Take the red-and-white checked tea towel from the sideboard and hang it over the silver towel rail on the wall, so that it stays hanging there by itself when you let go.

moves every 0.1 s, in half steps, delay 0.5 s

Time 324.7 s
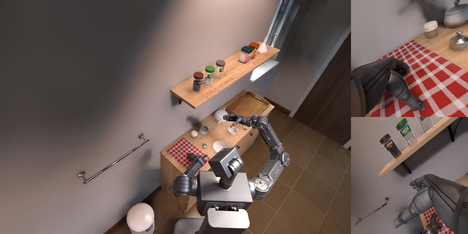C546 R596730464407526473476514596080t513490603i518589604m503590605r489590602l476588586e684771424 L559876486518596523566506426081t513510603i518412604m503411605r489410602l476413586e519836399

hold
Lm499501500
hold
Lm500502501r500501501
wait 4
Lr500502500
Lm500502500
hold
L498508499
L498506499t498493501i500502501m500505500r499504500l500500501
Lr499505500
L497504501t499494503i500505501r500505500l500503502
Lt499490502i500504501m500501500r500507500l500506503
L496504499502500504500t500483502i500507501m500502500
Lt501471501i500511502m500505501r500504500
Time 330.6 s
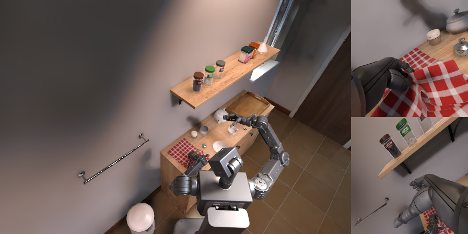C546 R596730465407526473476514596080t513490603i518589604m503590605r489590602l476588586e684771424 L557867488503595532564522427000t513453598i525453604m503450605r490451601l477453592e520836398

L456410509544504520500t504481487r500501500e466500487
L460420509539504517500m502512494r500502500e480502484
L472446505528502512500i491516493r500501500
Lr500501500
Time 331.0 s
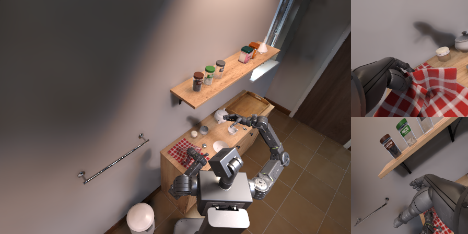C546 R596730464407526473476514596080t513490603i518589604m503590605r489590602l476588586e684771424 L549850491495584554559546434000t513453598i525454604m502450606r490454600l477454592e518838393

L496490499r500502500
Li494519491m501514493l500501500
hold
Lr500502499
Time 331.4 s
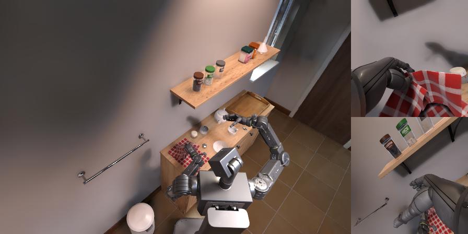C546 R596730464407526473476514596080t513490603i518589604m503590605r489590602l476588586e684771424 L543837493489569571552565445000t513453598i525453604m503450606r490455601l476455592e513838391

Lt506481487
hold
hold
hold
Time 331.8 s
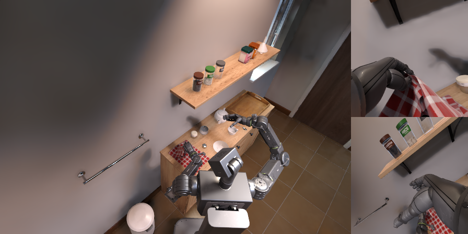C546 R596730464407526473476514596080t513490603i518589604m503590605r489590602l476588586e684771424 L542836493488567573552567447000t511452598i520452605m503449607r490457601l476456592e513838390

hold
hold
Li496520490
hold
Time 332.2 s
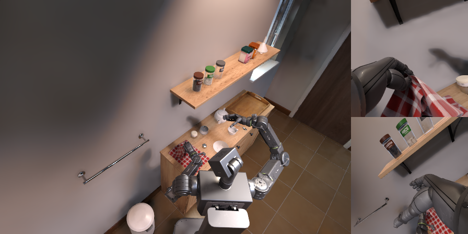C546 R596730464407526473476514596080t513490603i518589604m503590605r489590602l476588586e684771424 L542836493488567573552567447000t511452598i520452605m503449607r490457600l476456592e513838390

hold
hold
hold
hold
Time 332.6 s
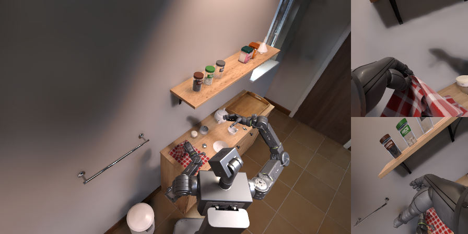C546 R596730464407526473476514596080t513490603i518589604m503590605r489590602l476588586e684771424 L542836493488567573552567447000t511452598i520452605m503448607r490457600l476456592e513838390

hold
hold
hold
L484456494508508498500
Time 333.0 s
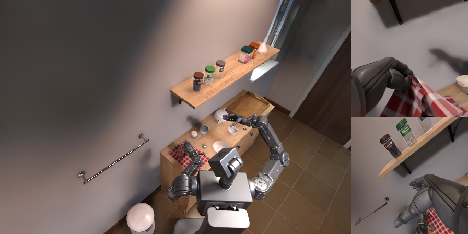C546 R596730464407526473476514596080t513490603i518589604m503590605r489590602l476588586e684771424 L542836493488567573552567447000t511452598i520452605m503448607r490457600l476456592e513838390

L470412492517514497500
L457378488522520496500e431484502
L456366487525522495500e425478508
L456364487527524496500e422472513
L456364487527524496500e423468514
L456364487526522498500e422462515
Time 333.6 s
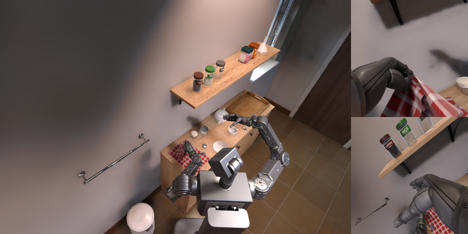C546 R596730465407526473476514596080t513490603i518589604m503590605r489590602l476588586e684771424 L541830493490565576551569448000t511452598i520452605m503449607r490457600l476456592e510838390

L455366484526522498500e422456515
L453366480527522496500e421450514
L452366478526522498500e419446513
L452366475523518501500e421440517
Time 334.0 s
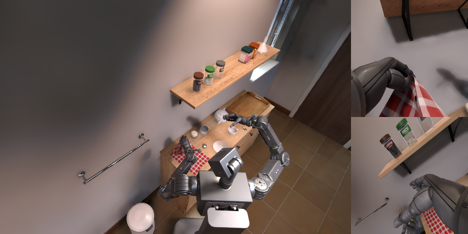C546 R596730464407526473476514596080t513490603i518589604m503590605r489590602l476588586e684771424 L533805492504552585545575452000t511452598i520452605m503449607r490457600l476456592e498834391

L453366473519514503500e425432519
L452368470517510507500e427426519
L452368468517508507500e428420514
L451370465516508508500e431416507
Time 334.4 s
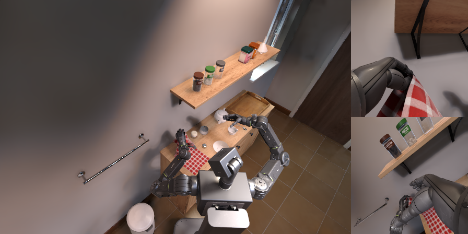C546 R596730464407526473476514596080t513490603i518589604m503590605r489590602l476588586e684771424 L527786490514541590541580457000t511452598i520452605m503449607r490457600l476456592e484826394

L450370464516506508500e431410499
L449370461514506507500
L450372457514506507500
L449372454514508507500
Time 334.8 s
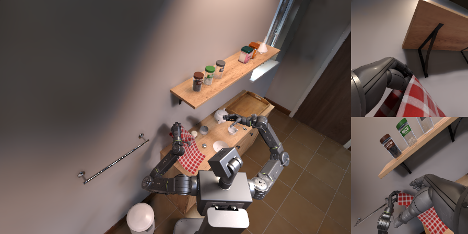C546 R595730464407526473476514596080t513490603i518589604m503590605r489590602l476588586e684771424 L519763485520533592536585462000t511452598i520452605m503449607r490457600l476456592e471814396

L450374449514508507500
L449374447514506507500
L449376444512504508500e462414453
L451378441507494507500e466404453
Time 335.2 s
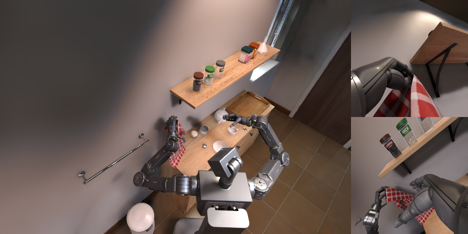C546 R595730464407526473476514596080t513490603i518589604m503590605r489590602l476588586e684771424 L510742480522526594531590468000t511452598i520452605m503449607r490458600l476456592e460799395

L452378439502484508500e472386452
L452378434497474508500e478374442
L454378433494470508500
L455380431494468508500
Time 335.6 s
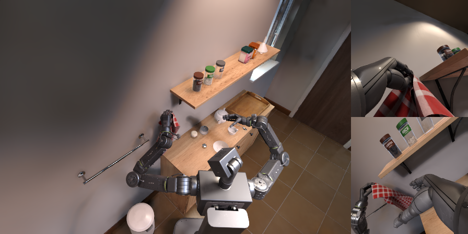C546 R595730464407526473476514596080t513490603i518589604m503590605r489590602l476588586e684771424 L502721472525520595526593473000t511452598i520452605m503449607r490458600l476456592e452784389

L454382428494470508500
L454382428494470508500
L452384427493470507500
L452384427493470507500
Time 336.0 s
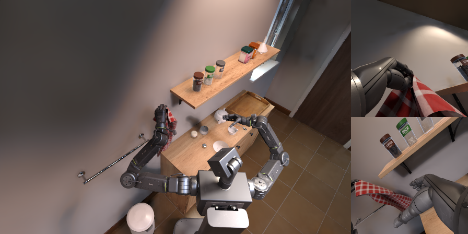C546 R595730464407526473476514596080t513490603i518589604m503590605r489590602l476588586e684771424 L492699461511523597524594475000t511452598i520452605m503448607r490457600l476456592e448764380

L454384426493470507500
L455384424494472508500
L454384426494470508500
L450386428494470508500
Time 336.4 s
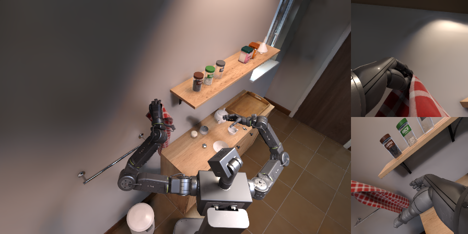C546 R595730464407526473476514596080t513490603i518589604m503590605r489590602l476588586e684771424 L484682451495527596524594475000t511452598i520452605m504448607r490457600l476456592e450745367

L444390433494468508500
L433396438493466510500
L424404444493466510500
L417418454497474508500
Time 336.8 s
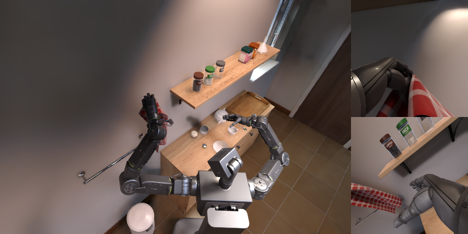C546 R595730464407526473476514596080t513490603i518589604m503590605r489590602l476588586e684771424 L475663439479530593524594475000t511452598i520452605m504448607r490457600l476456592e457730356

L414436467498482506500
L411454479502488504500
L405466487502492504500
L401478496502492504500
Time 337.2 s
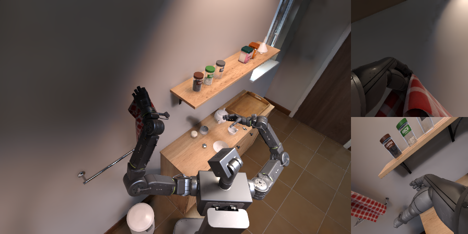C546 R595730464407526473476514596080t513490603i518589604m503590605r489590602l476588586e684771424 L462644428459534585524594475000t511452598i520452605m504448607r490457600l476456592e467718351

L401486504502492504500
L401492508502492504500
L402496509502492504500
L401498511
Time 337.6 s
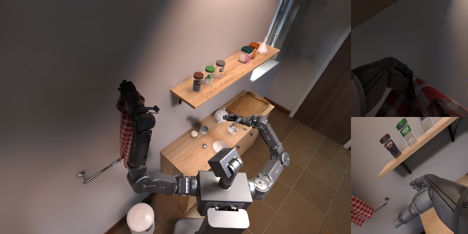C546 R595730464407526473476514596080t513490603i518589604m503590605r489590602l476588586e684771424 L449637425453533582523594476000t511451598i520452605m504448607r490458600l476456592e470713354

L407498510502494504500
L433498506
hold
hold
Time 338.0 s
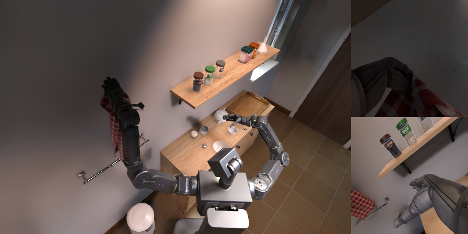C546 R595730464407526473476514596080t513490603i518589604m503590605r489590602l476588586e684771424 L432635426450532580522595477000t511451598i520452605m504448607r490457600l476456592e470712359

hold
L503496495500498500500
hold
hold
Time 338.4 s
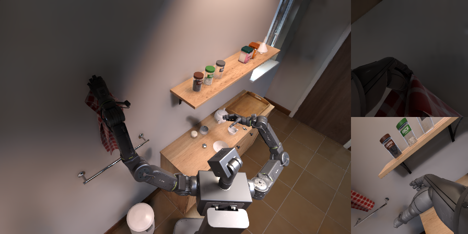C546 R595730465407526473476514596080t513490603i518589604m503590605r489590602l476588586e684771424 L420635428448531580522595478000t511451598i520452605m504447607r490457600l476456592e470711365

hold
hold
hold
L506496494
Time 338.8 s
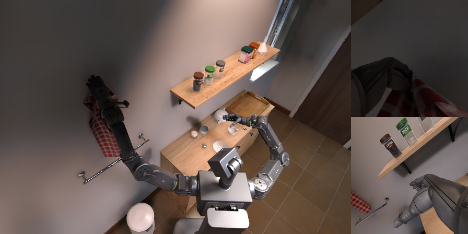C546 R595730464407526473476514596080t513490603i518589604m503590605r489590602l476588586e684771424 L419635428447531579522595478000t511451598i520452605m504447607r490458600l476456592e470710365

L509496494
hold
hold
hold
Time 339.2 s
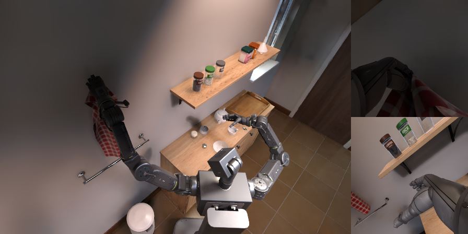C546 R595730464407526473476514596080t513490603i518589604m503590605r489590602l476588586e684771424 L419635428447531579522595478000t511451598i520452605m504447607r490457600l476456592e470710365

hold
hold
hold
hold
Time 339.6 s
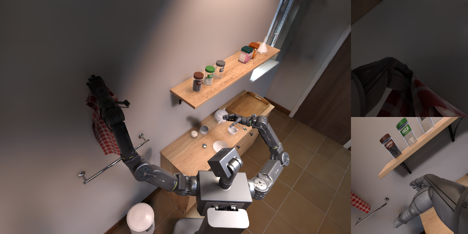C546 R595730464407526473476514596080t513490603i518589604m503590605r489590602l476588586e684771424 L420635427447531579522595478000t511451598i520452605m504447607r490458600l476456592e470710365

hold
hold
hold
hold
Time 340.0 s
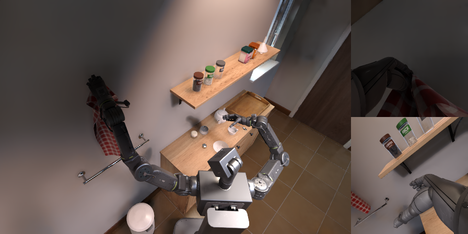C546 R595730464407526473476514596080t513490603i518589604m503590605r489590602l476588586e684771424 L420635427447531579522595478000t511451598i520452605m504447607r490457600l476456592e470710365

hold
hold
hold
hold
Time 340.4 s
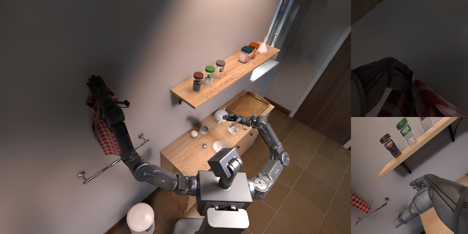C546 R595730464407526473476514596080t513490603i518589604m503590605r489590602l476588586e684771424 L420635427447531579522595478000t511451598i520452605m504447607r490457600l476456592e470710365

hold
hold
hold
hold
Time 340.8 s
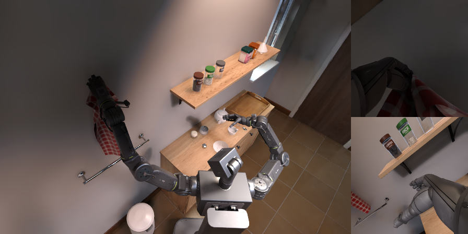C546 R595730464407526473476514596080t513490603i518589604m503590605r489590602l476588586e684771424 L420635427447531579522595478000t511451598i520452605m504447607r490458600l476456592e470710365

hold
hold
hold
hold
L488502507503500502500
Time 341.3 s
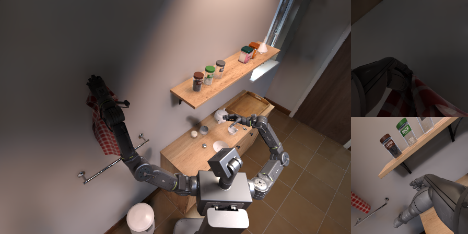C546 R595730464407526473476514596080t513490603i518589604m503590605r489590602l476588586e684771424 L420635427447531579522595478000t511451598i520452605m504447607r490457600l476456592e470710365

L477508513506500506500
L471516514
L476522508
L482532498
L489538491
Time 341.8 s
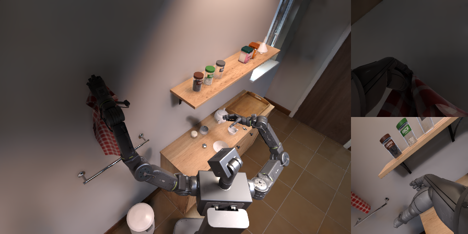C546 R595730464407526473476514596080t513490603i518589604m503590605r489590602l476588586e684771424 L420635428447530579522595478000t511451598i520452605m504447607r490458600l476456592e470711365

L493550488498500499500
L493558488498500496500
L497566491
L497570491496500495500
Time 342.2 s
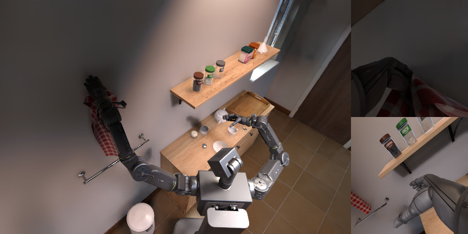C546 R595730465407526473476514596080t513490603i518589604m503590605r489590602l476588586e684771424 L415638430446527580519596480000t511451598i520452605m504447607r490457600l476456592e467714365

L499576490495500497500
L502578489493502496500
L505580489
L507576490495502497500
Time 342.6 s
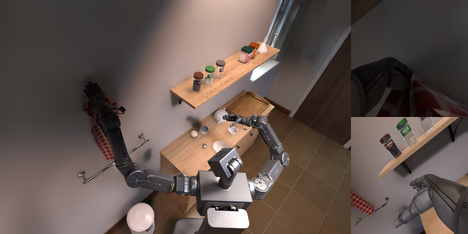C546 R595730464407526473476514596080t513490603i518589604m503590605r489590602l476588586e684771424 L413649428446529579521596480000t511451598i520452605m504447607r490457600l476456592e460724361

L507554493
L507528497497500498500
hold
L505500496
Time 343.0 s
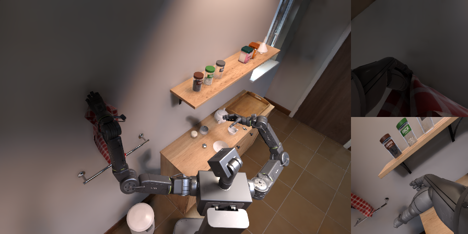C546 R595730464407526473476514596080t513490603i518589604m503590605r489590602l476588586e684771424 L413662427447532579523595477000t511451598i520452605m504447607r490458600l476456592e453738361

hold
hold
hold
hold
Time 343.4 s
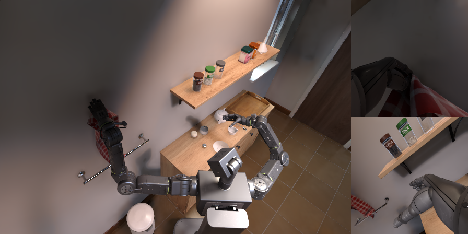C546 R595730465407526473476514596080t513490603i518589604m503590605r489590602l476588586e684771424 L414668427448533578524594476000t511451598i520452605m504447607r490458600l476456592e450746363

hold
hold
hold
hold
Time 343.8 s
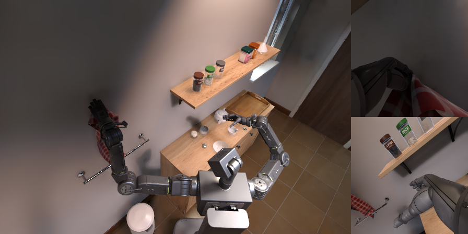C546 R595730464407526473476514596080t513490603i518589604m503590605r489590602l476588586e684771424 L414668427448534578524594476000t511451598i520452605m504447607r490458600l476456592e451745363

hold
hold
hold
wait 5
L503520495
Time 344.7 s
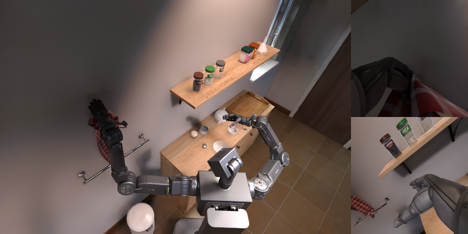C546 R595730464407526473476514596080t513490603i518589604m503590605r489590602l476588586e684771424 L414668427448534578524594475000t511451598i520452605m504447607r490458600l476456592e451745363

L503544495499502497500
L503560495
L504566498499504497500
L504566498499504497500
L505566496
L506566494498504496500
L506568494e514562569
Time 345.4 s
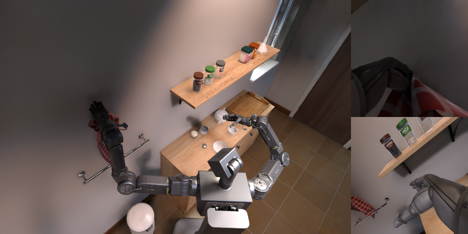C546 R595730464407526473476514596080t513490603i518589604m503590605r489590602l476588586e684771424 L414675426449534579524594475000t511451598i520452605m504447607r490458600l476456592e449753368

L506568494498504496500e514562551
L503566495e513554535
L502546494e509542518
L501524496
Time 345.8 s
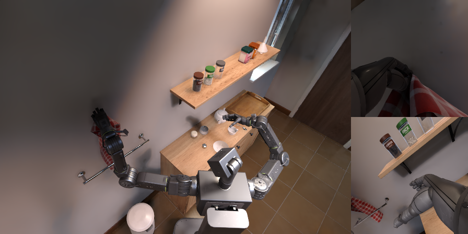C546 R595730465407526473476514596080t513490603i518589604m503590605r489590602l476588586e684771424 L414685426451534580525594475000t511451598i520452605m504447607r490458600l476456592e449765383

hold
hold
L505498496498500499500
hold
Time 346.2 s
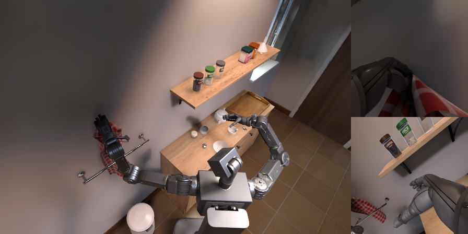C546 R595730464407526473476514596080t513490603i518589604m503590605r489590602l476588586e684771424 L414696426453535581526593474000t511451598i520452605m504447607r490458600l476456592e451775390

hold
hold
hold
hold
